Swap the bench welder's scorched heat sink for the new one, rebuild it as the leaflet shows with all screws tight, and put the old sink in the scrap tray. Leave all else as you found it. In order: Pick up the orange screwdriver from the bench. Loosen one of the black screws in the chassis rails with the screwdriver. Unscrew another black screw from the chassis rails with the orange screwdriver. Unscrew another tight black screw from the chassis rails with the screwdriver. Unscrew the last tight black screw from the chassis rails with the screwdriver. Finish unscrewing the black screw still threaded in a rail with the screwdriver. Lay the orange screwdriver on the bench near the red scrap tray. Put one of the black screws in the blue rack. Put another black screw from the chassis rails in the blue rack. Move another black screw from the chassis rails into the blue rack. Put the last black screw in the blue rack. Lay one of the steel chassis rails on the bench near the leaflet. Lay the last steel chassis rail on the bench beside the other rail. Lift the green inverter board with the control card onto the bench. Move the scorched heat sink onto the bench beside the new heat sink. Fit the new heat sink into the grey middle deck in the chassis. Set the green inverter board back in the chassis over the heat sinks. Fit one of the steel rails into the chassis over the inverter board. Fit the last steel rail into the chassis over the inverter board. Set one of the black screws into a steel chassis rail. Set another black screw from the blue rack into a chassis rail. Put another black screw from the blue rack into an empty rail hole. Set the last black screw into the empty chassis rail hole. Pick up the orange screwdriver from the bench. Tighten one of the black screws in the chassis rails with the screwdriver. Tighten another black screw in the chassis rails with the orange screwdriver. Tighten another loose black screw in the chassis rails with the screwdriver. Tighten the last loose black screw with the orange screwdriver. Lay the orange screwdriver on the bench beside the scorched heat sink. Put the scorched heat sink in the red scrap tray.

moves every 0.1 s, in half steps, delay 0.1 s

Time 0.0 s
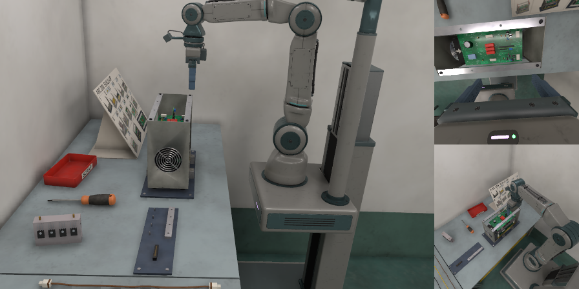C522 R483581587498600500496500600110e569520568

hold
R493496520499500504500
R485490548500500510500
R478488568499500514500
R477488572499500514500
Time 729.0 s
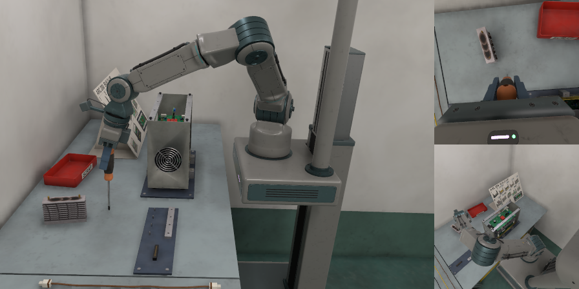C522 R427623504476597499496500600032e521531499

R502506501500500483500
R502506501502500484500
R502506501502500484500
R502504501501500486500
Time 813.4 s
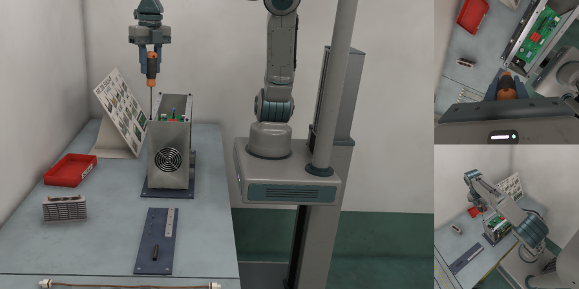C522 R455561536499600501581500558031e543502533

R500504503500556500500
R500504500503542500500
R500504500
hold
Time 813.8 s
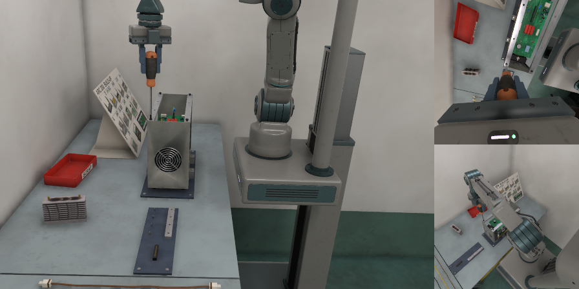C522 R455561536499600502593500538031e542504527

hold
R500504503500532500500
R500504503501556498500
R502504501503542500500
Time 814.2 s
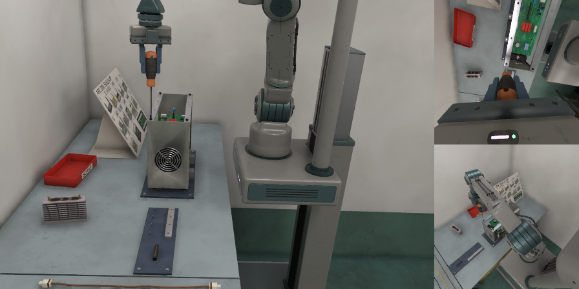C522 R455561536500600501598500519031e542506524

R502504501503518500500
hold
hold
R499504502501532498500
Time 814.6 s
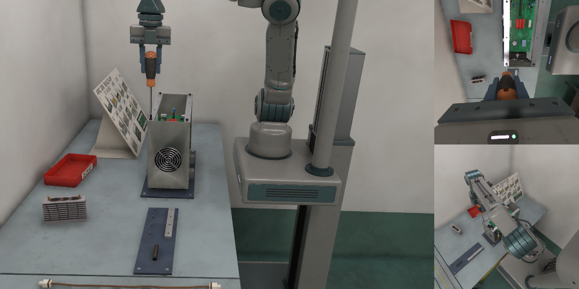C522 R455561536499600501599500513031e542507522

R502504501501556498500
R500504500503544500500
hold
hold
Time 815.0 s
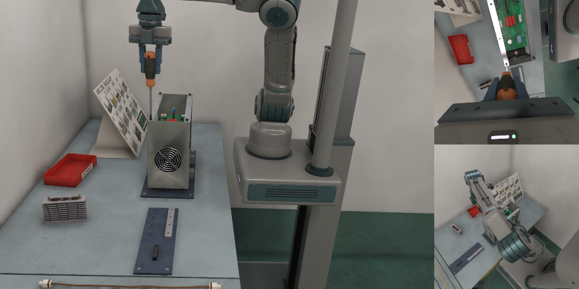C522 R455561536500600502599500487031e541510517

hold
R500504503501532498500
R502504501501556498500
R502504501503544500500
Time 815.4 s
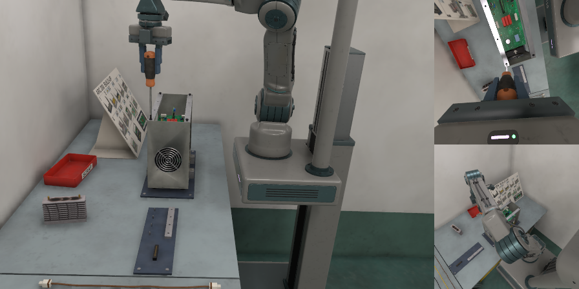C522 R455561536501600501595500468031e539512514

hold
hold
hold
R500504500501534498500
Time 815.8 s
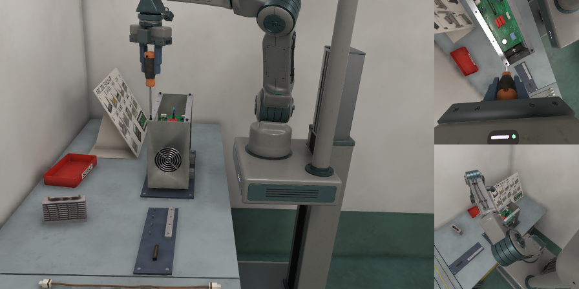C522 R455561536501600502592500462031e539513513

R500504500501558498500
R500504500501544498500
hold
R502502501501510498490
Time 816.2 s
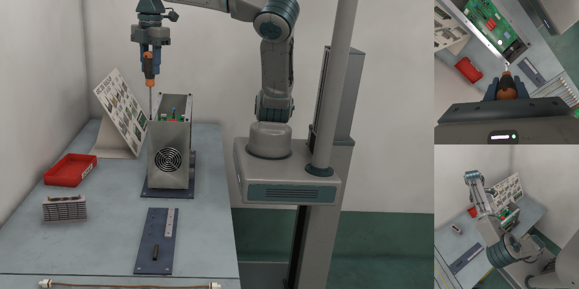C522 R455561536501600501580500441033e538516509

R502502501501508498490
R502502501501508498490
hold
hold
R500502503500498500500
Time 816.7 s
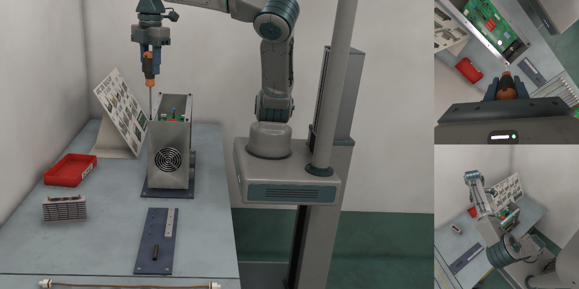C522 R455561536501600502580500440032e538516508

R500500503500488500500
R500500503501482498500
R500502503501480498500
R502502501501486498500
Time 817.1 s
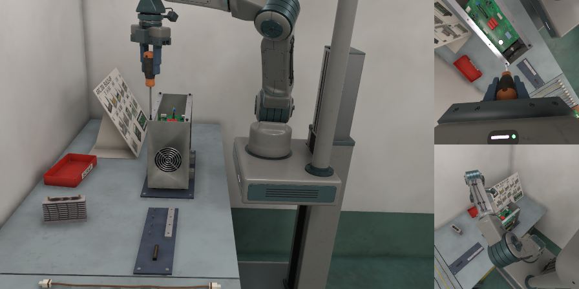C522 R455561536501600501586500448032e538514511

hold
hold
R499494502
R499488502
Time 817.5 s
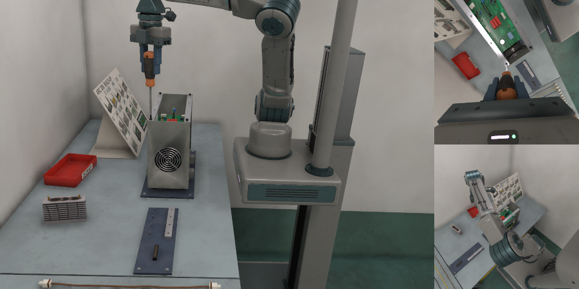C522 R455561536501600502588500452032e538514511

R500486503
R502486501
R500484500
R500484500
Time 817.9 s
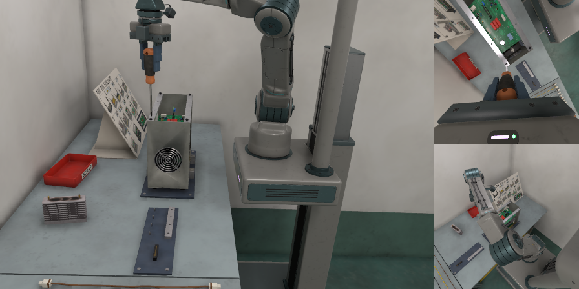C522 R455558536502600502588500452032e538514512

R500486500
R500486500499492502500
R502492501499456502500
R500498503500416500500e516468546
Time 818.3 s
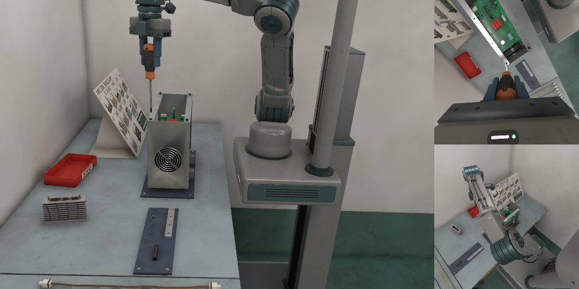C522 R455555536501600502591500458032e539511515

R500500503500398500500
R498500499500396500500
R501498498500396500500
R500498500500396500500
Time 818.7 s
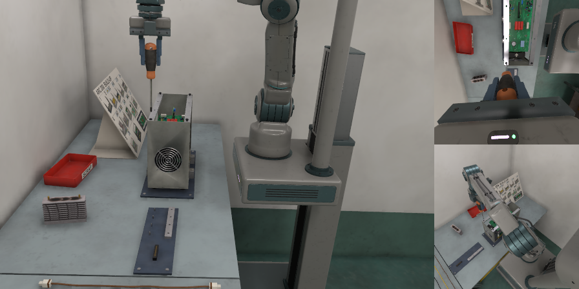C522 R455555536499600502591500541032e543503529

R499498502500396500500
R499500502500396500500
R500500500500396500500
R500500500500396500500
